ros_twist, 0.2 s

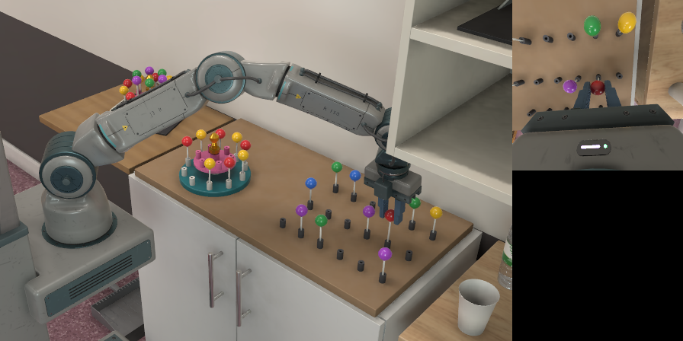R 508 -518 113, 14 0 -99, 3 -100 0, 26. Base. Camera -565 -1136 976, 61 58 -53, 69 -72 1

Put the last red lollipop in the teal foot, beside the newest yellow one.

twist: {linear: {x: -0.009, y: 0.033, z: 0.198}, angular: {x: 0.00, y: 0.00, z: 0.24}}
gripper: {position: 0.020}
cmd_vel: {linear: {x: 0.000, y: 0.000}, angular: {z: 0.00}}
